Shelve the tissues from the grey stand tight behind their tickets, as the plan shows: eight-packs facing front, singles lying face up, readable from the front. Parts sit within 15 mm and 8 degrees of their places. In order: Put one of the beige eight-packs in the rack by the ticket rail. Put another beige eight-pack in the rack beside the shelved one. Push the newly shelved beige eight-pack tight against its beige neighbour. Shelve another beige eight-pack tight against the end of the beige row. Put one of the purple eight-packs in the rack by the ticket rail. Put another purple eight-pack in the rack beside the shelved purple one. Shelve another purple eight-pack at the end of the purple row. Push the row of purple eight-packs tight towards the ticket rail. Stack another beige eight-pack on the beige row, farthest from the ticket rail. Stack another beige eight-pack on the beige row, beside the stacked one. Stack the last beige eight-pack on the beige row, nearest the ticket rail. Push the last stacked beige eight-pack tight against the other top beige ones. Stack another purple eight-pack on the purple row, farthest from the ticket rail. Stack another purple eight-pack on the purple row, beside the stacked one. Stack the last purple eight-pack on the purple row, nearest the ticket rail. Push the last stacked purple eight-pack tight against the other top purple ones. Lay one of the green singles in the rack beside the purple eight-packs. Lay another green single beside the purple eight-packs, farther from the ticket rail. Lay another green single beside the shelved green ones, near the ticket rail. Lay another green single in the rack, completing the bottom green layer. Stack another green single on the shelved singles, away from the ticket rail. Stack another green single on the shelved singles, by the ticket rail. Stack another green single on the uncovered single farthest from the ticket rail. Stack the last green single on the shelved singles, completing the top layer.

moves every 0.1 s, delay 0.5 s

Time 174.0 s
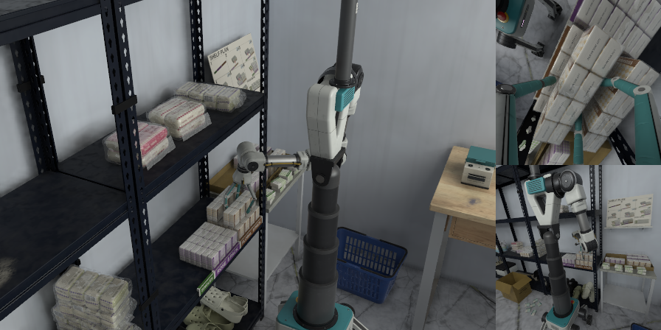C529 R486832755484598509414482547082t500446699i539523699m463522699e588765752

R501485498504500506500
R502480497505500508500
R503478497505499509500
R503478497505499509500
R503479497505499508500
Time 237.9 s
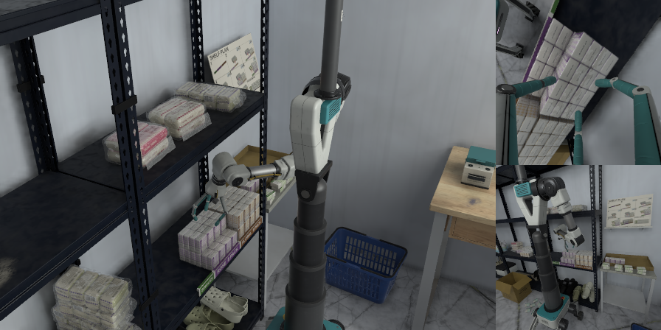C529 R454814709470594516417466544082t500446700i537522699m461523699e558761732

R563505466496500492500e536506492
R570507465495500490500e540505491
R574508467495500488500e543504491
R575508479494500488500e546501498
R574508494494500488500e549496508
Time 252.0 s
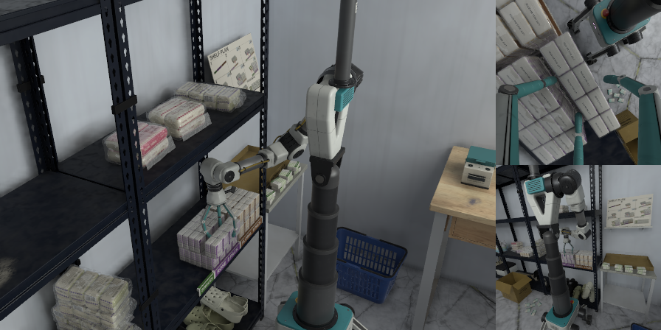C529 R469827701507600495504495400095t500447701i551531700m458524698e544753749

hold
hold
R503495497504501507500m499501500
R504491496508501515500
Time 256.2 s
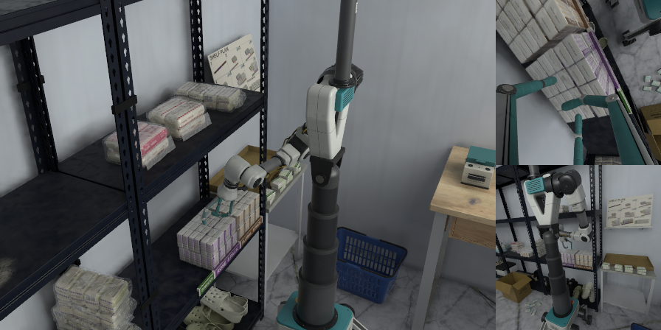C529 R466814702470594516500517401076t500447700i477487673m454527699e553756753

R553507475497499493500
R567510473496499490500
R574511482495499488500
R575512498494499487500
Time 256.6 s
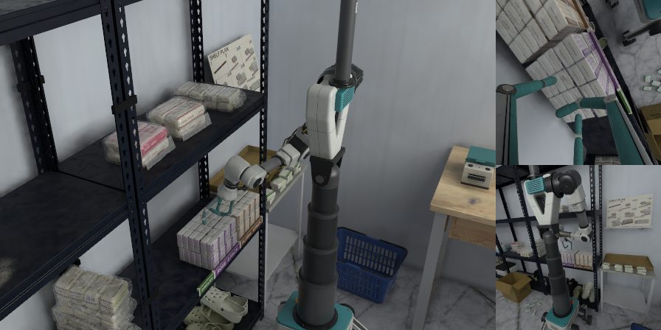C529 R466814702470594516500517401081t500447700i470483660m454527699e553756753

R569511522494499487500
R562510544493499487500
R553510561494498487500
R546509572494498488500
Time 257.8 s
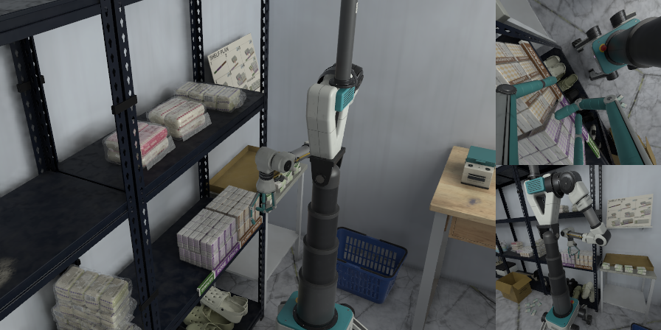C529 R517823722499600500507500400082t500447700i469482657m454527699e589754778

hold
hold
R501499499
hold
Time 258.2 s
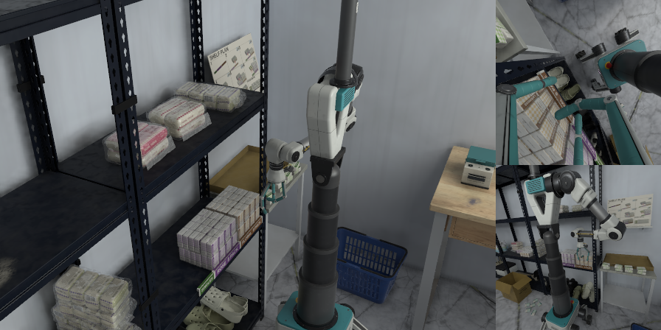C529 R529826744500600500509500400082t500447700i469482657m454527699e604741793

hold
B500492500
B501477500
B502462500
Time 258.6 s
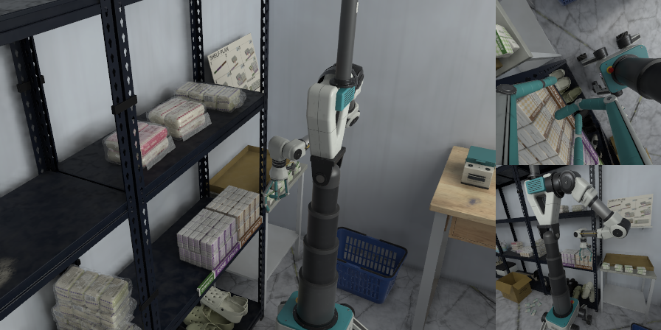C529 R531826748500600500509500400082t500447700i469482657m454527699e607738796

B502452501
B502448501
B502452500
B502463500
B501479500
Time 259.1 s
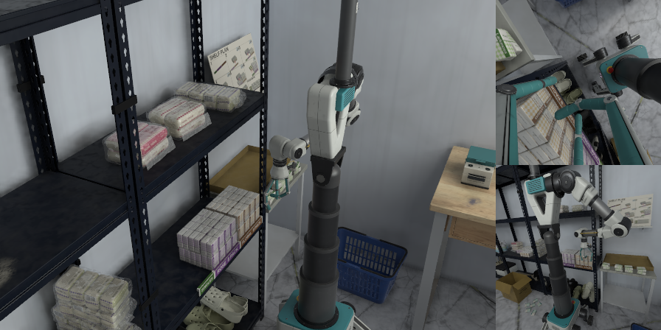C529 R533826752501600501509501400082t500447700i469482657m454527699e609738799

hold
hold
hold
hold
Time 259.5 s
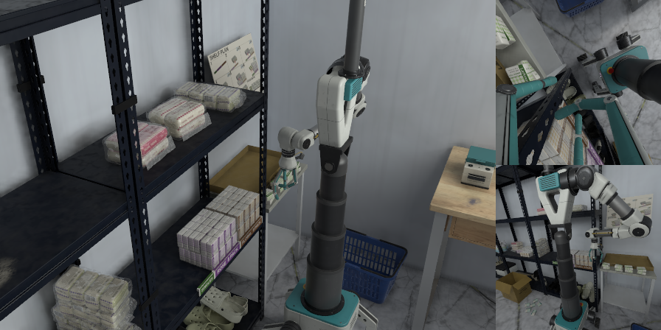C529 R544826774500600499509499400082t500447700i469482657m454527699e618737819

hold
hold
R504502518 B500500500
R504504532
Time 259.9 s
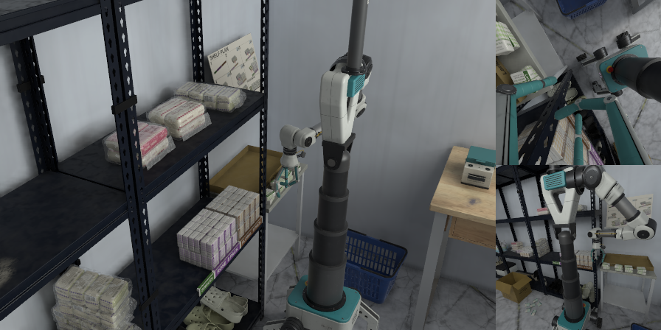C529 R544826775500600500509500400082t500447700i469482657m454527699e618739822

R505507551500499500500
R506509565
R507510575
R508511578500498501500
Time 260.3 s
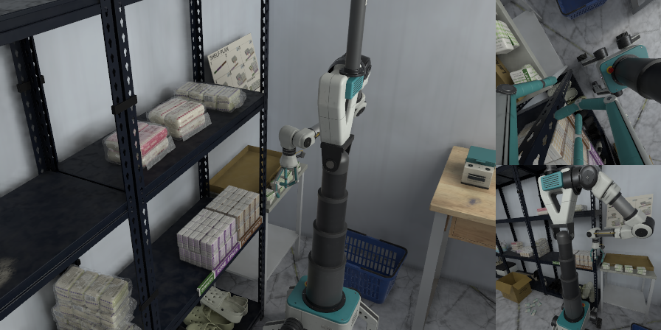C529 R544826775500600500509500400082t500447700i469482657m454527699e619738823

R508511580
R509511580
R509510580500499501500
R509510580
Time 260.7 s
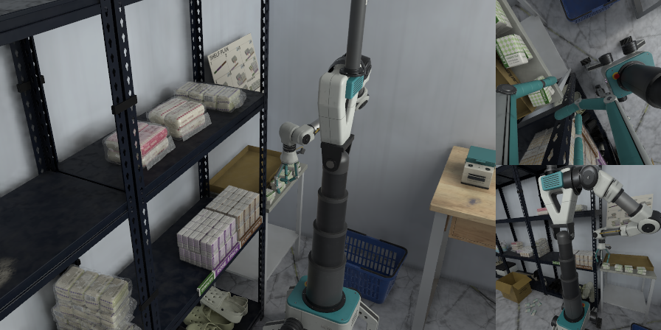C529 R546829791501600500510500401082t500447700i469482657m454527699e623731828

R509510580501499500500
R508510577501499500500
R507509567
R506507554
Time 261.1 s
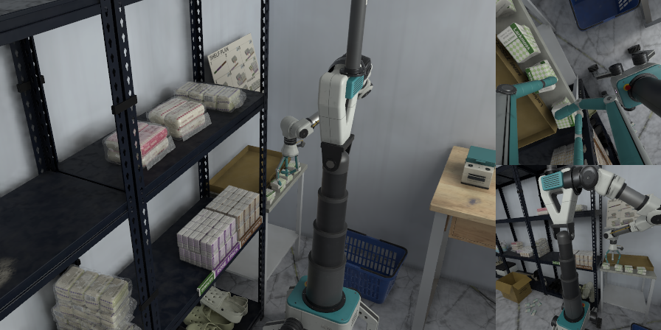C529 R548833815500600499512499401082t500447700i469482657m454527699e627720835

R504503534
hold
R501499505
R501499501
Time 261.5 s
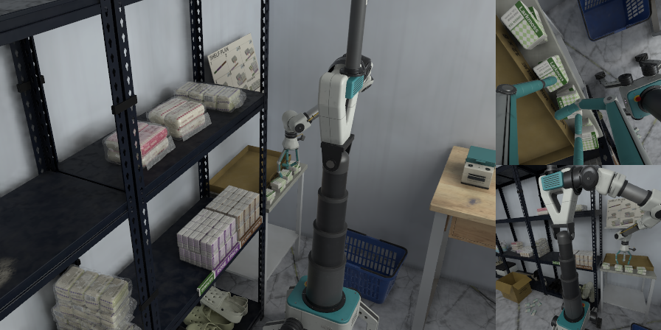C529 R551837840500600499513499401082t500447700i469482657m454527699e628714838

hold
hold
R500508498
R499516499
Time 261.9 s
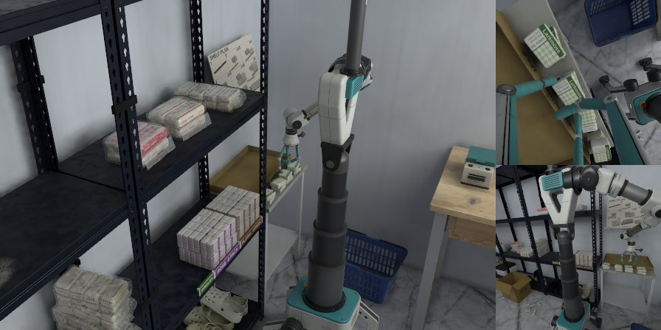C529 R552838851500600499513499401082t500447700i469482657m454527699e627712839

R498523499
R499523499
R499517498
hold
hold
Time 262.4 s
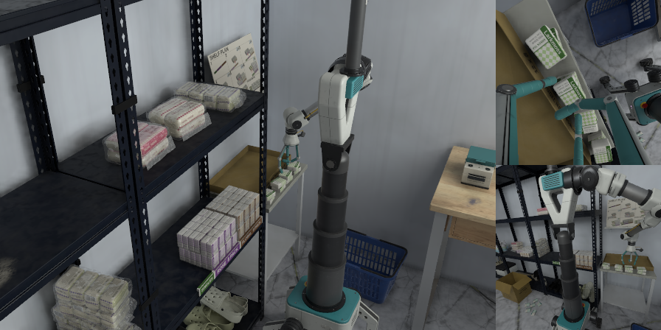C529 R552839852500600500513500401082t500447700i469482657m454527699e627713839

hold
hold
hold
Rt500513500m511493500
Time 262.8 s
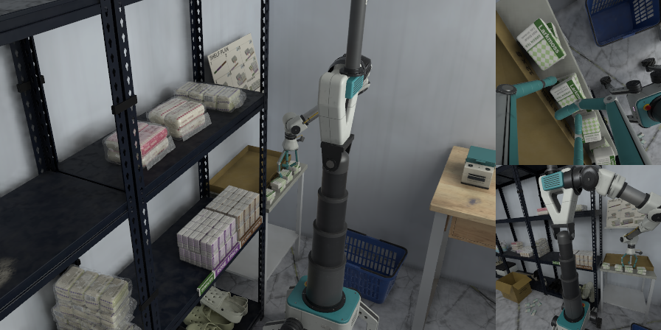C529 R552846852500600500513500401082t500447700i469482657m454527699e624717837

hold
hold
Rt500506499m507495500
Rt500509499m510492499
Rt500511499m513488499
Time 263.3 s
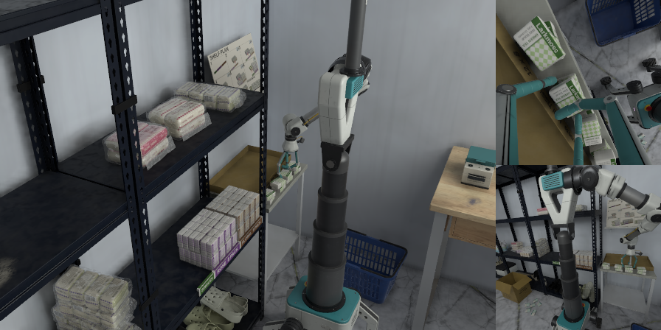C529 R552847852500600500513500401082t500447700i469482657m454527699e624718837

Rt500513499m515485498
Rt500514498m517481496
Rt500515498m517477496
hold
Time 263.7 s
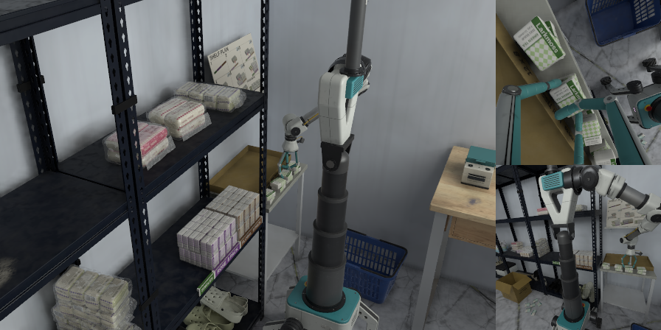C529 R552847852500600500513500401070t500457700i469482657m462524700e624718837

hold
R501491499
R501484500
R500483500
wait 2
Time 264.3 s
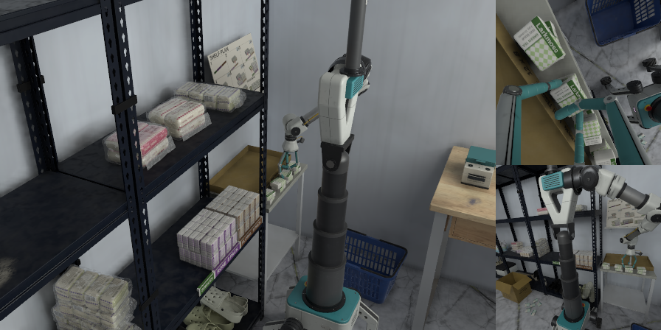C529 R552847852500600500513500401068t500458700i469482657m464524700e624718837

hold
hold
R501498499
hold
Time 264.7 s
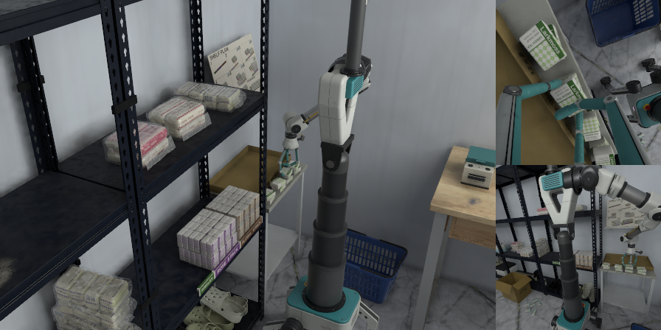C529 R552843852500600500513500401068t500458700i469482657m464524700e625716838

R501498499
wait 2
R516498491500506500500
R531498482500513500500
R548498468501522500500
R554498457501529500500
R547498444500535500500
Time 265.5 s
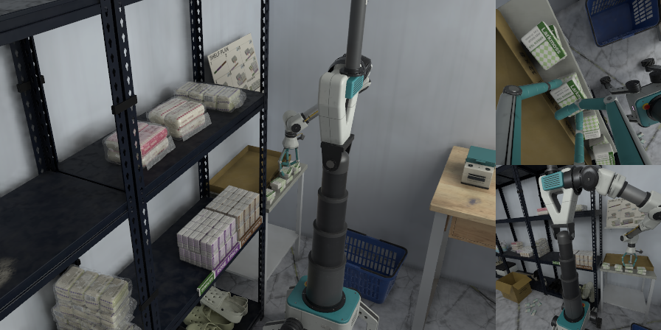C529 R552842852500600500513500401068t500458700i469482657m464524700e625715838

R533498435499539501500
R512498428499543501500
R493499424500546500500
R477499422500548500500
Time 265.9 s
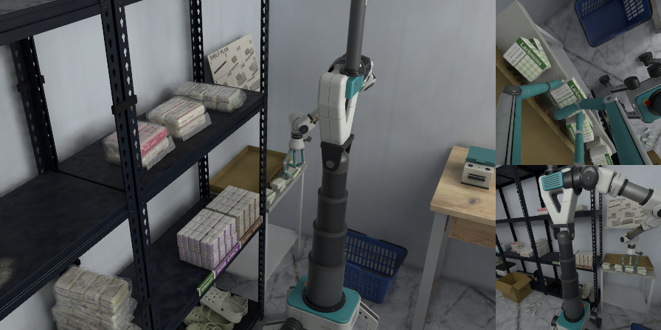C529 R561842847500600500498500400068t500458700i469482657m463524700e630712838

R468499422500550500500
R464498424500550500500
R462498424500549500500
R462498424500546500500
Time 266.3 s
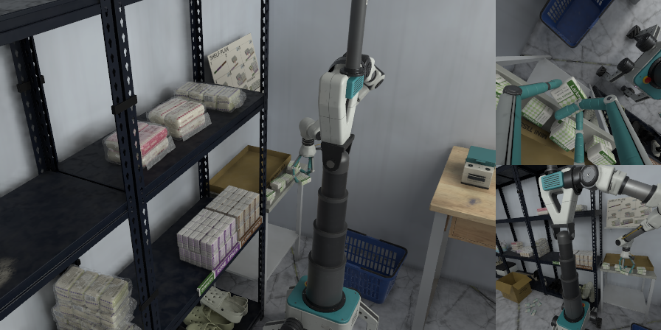C529 R571842827500600500458500409068t500458700i469482657m464524700e640709836

R463498427500542500500
R467498436501535500500
R474499448501526500500
R483499466501516500500
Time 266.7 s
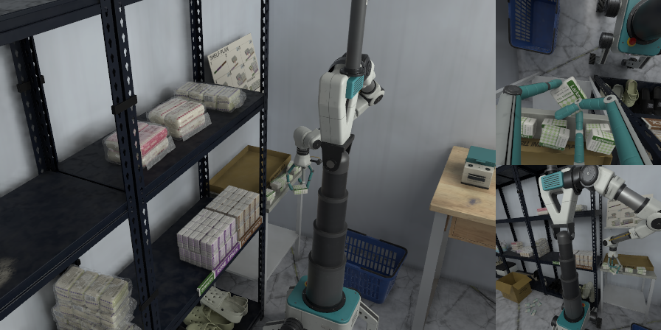C529 R561842803500600500418500443068t500458700i469482657m463524700e639725827

hold
R497499493500504500500
hold
hold
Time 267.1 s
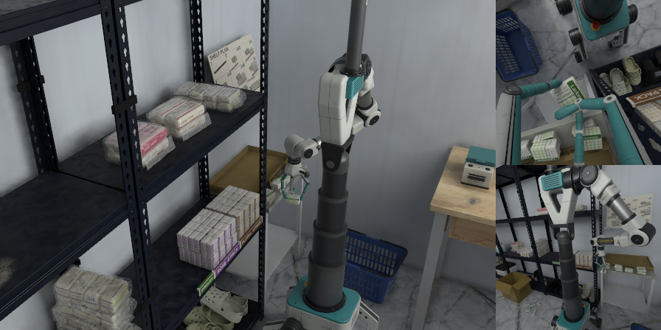C529 R549842782500600500401500483068t500458700i469482657m463524700e633744810

hold
hold
hold
hold
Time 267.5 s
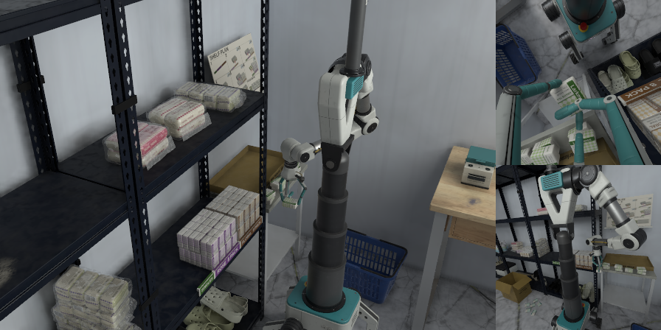C529 R546842776500600501400500494068t500458700i469482657m463524700e630750803

R499500499
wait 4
B500503500
B500511500
R500499498 B500523500
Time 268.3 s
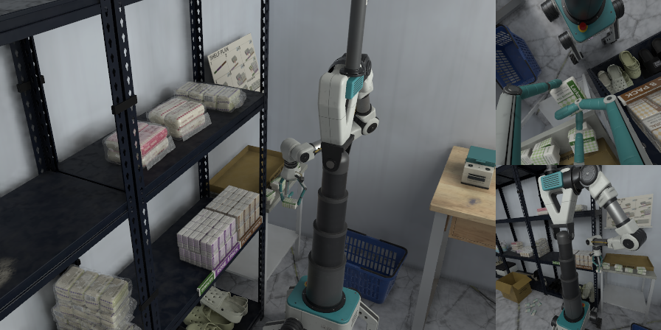C529 R546842776500600500400500494068t500458700i469482657m463524700e630750803

B501535500
B501546500
B501555500
B500561500
B501564500
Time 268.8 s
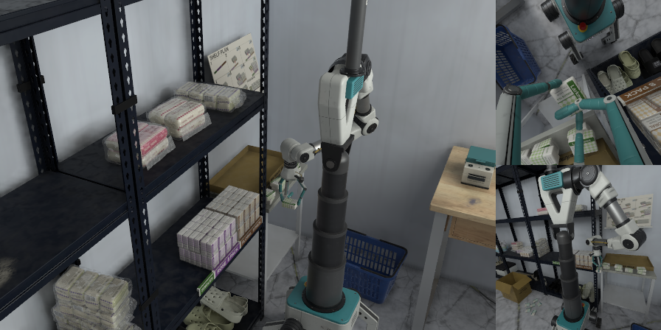C529 R545842775500600500400500494068t500458700i469482657m463524700e629750801

B501565500
B501565500
B500562500
B501557500
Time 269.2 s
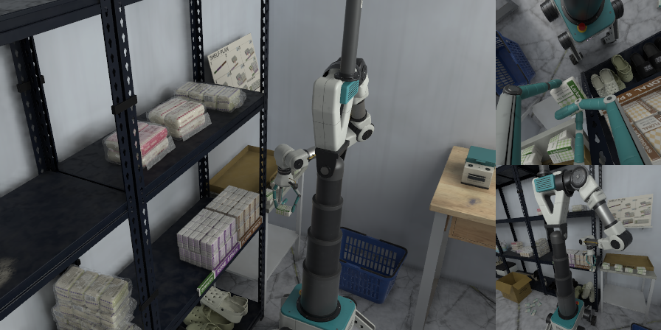C529 R536842758500600500400500494068t500458700i469482657m463524700e619751784

B501550500
B501542500
B500531500
B500519500
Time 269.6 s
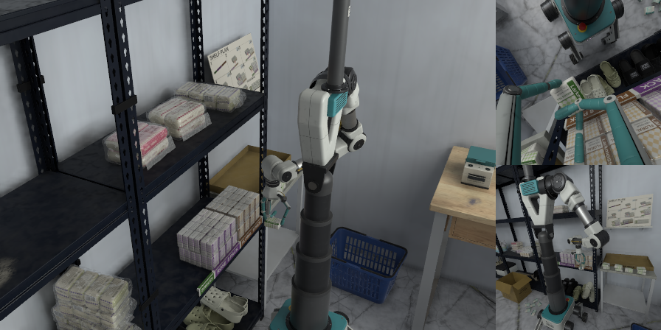C529 R523842733500600501400500494068t500458700i469482657m463524700e607751760

hold
hold
R500500500 B500500500
R492499483
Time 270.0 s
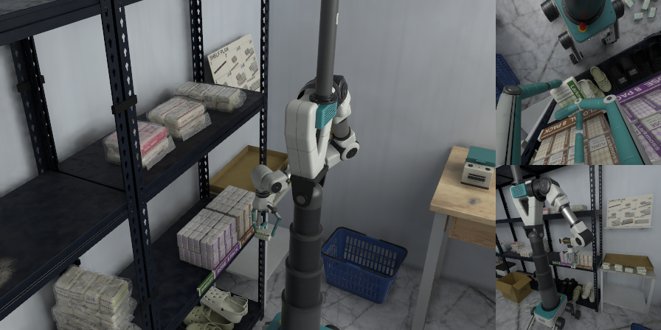C529 R512842714500600501400500494068t500458700i469482657m463524700e597750742

R482499462
R471498441500501500500
R464498427500502500500
R459498420
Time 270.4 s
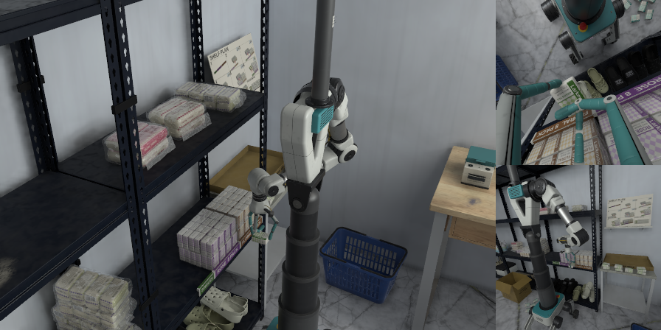C529 R510842710500600501400500494068t500458700i469482657m463524700e595750738

R458498417500502500500
R458498417500502501500
R458498418500502501500e451516443
R454499424500502501500e447511446
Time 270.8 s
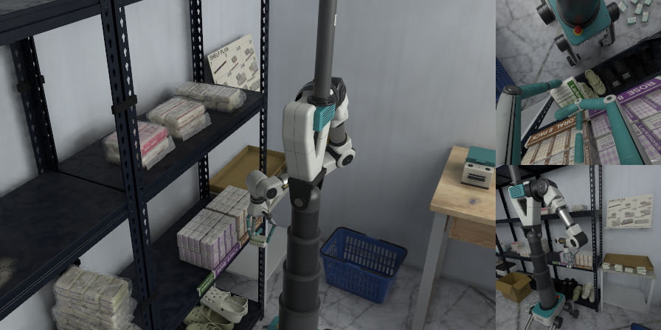C529 R506843702500600500400500494068t500458700i469482657m463524700e590755732

R448500435
R440501456500502500500
R433502479
R426504504500502500500
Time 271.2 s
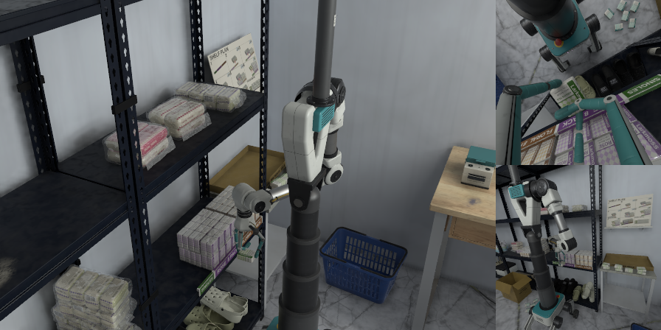C529 R493842677500600500400500496068t500458700i469482657m463524700e575764713

R423505522
R426506530
R434506531
R452510525
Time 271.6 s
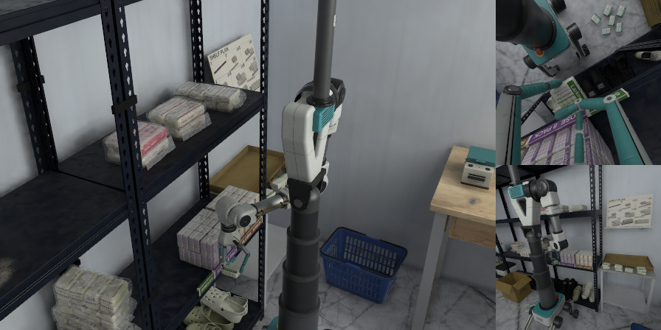C529 R477843656500600500400500498068t500458700i469482657m464524700e558766697

R470515518
R486520511
R496521507
R500515503
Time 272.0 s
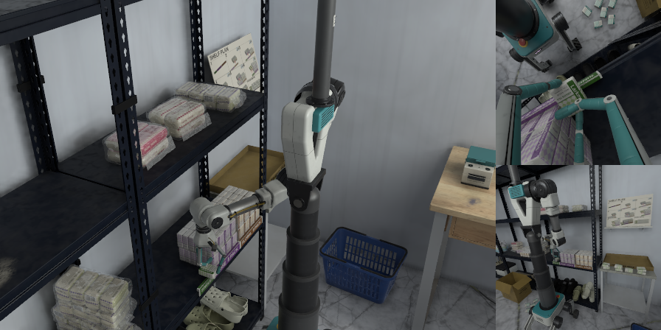C529 R454845660501600500400501500068t500458700i469482657m463524700e538762694

R501508501500500501500
hold
hold
hold
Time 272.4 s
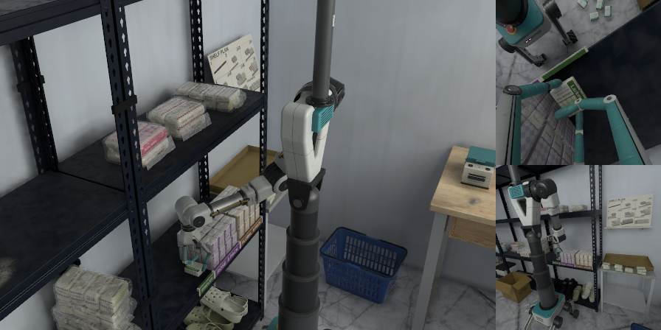C529 R442848667501600500400501500068t500458700i469482657m463524700e527758694

hold
hold
hold
R501500500
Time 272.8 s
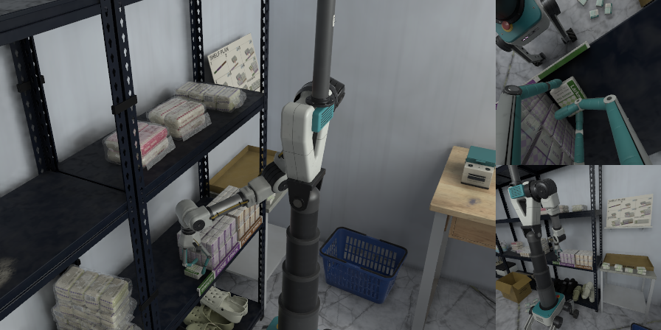C529 R441853668500600500400500500068t500458700i469482657m464524700e526758694

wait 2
Rt500492500m490506500
Rt500488500m484509500
Rt500485499m480511499
Rt500497500m494503499
Rt500505500m505496499
Rt500508500m509493500
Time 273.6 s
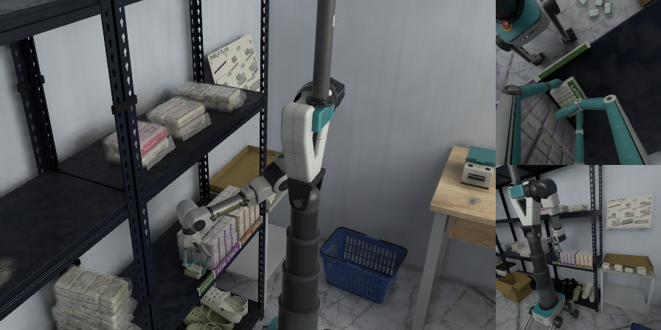C529 R442853668500600500400500500068t500458700i469482657m464524700e527758694

Rt500505500
hold
hold
hold
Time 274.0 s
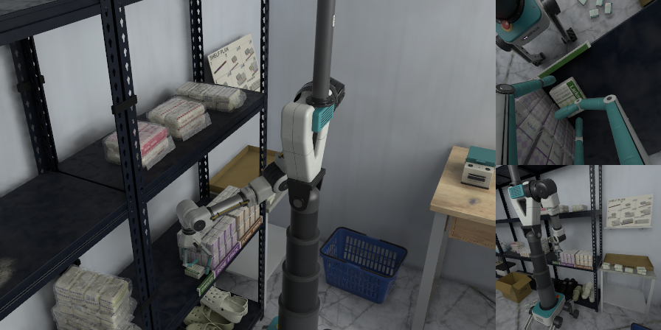C529 R442853669500600500400500500087t500446700i469482657m448532700e527758694

hold
R498496499497499493500
R496493499493498487500
R493490498490498482500
R494490497489497481500
R496492497492498485500
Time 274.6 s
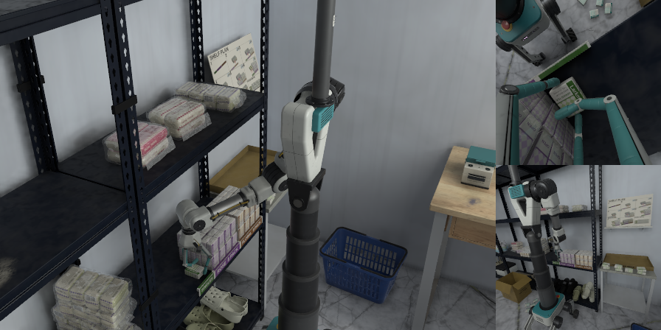C529 R442853669500600500400500500077t500453700i469482657m455526700e527758694

R500494497
R506496495
R513498493
R518499490e517511506
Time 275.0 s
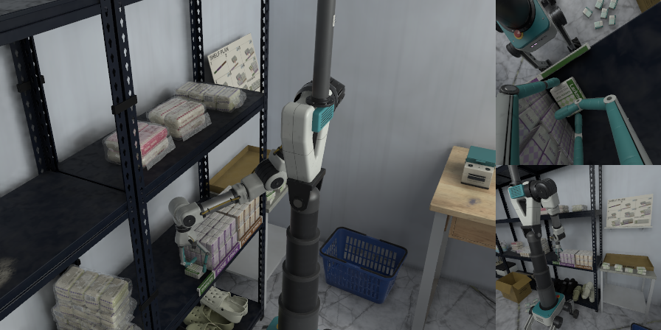C529 R441852668510599495400510498077t500453700i469482657m455526700e520755693

R520499490
R515499492
R508498495
R502491498
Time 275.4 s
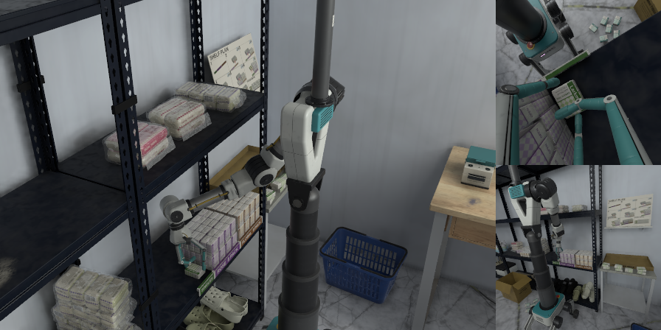C529 R442850667523597488403522495077t500453700i469482657m455526700e510749690

R498484500
R496478501
R496478502
R496483501
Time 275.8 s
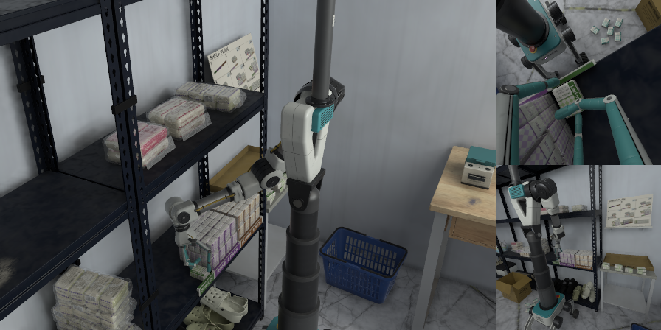C529 R447850664523597488403522496077t500453700i469482657m455526700e516753692

hold
hold
R500498499
hold
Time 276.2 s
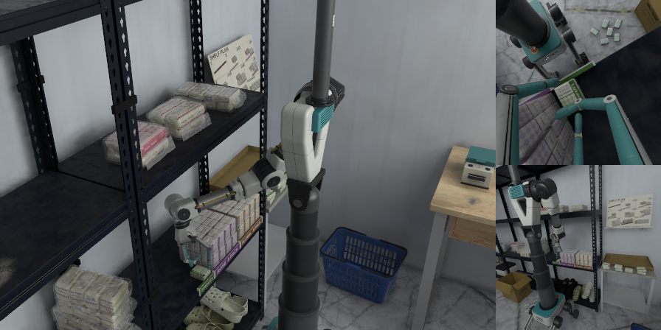C529 R446845664523597488403522495077t500453700i469482657m455526700e517753693

hold
R514498492500497502500
R528497485500494503500
R546497476500490505500
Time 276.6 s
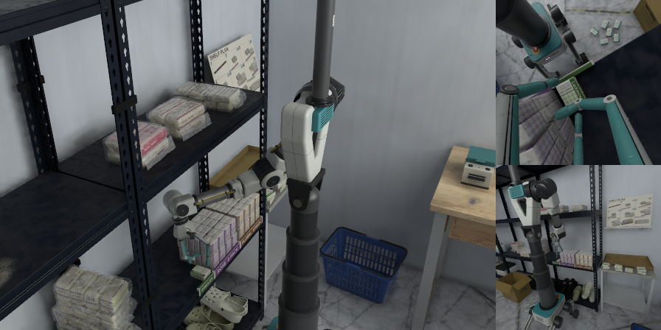C529 R446842665523597488403522496077t500453700i469482657m455526700e517753694

R558495470500486507500
R565495466500483508500
R566495465501482509500
R558495469501483508500
R546496474501486506500
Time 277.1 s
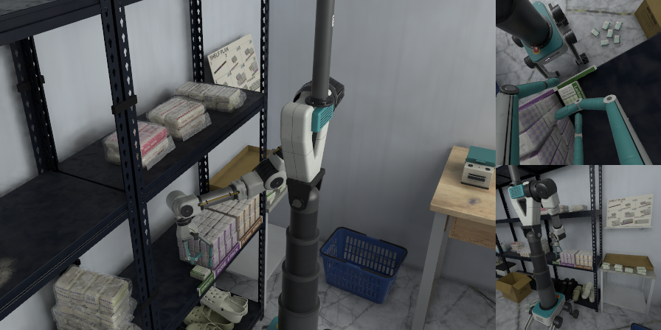C529 R450842663521597489402521492077t500453700i469482657m455526700e520755694

R529497483500491504500
hold
R506499496
R502499498500499500500
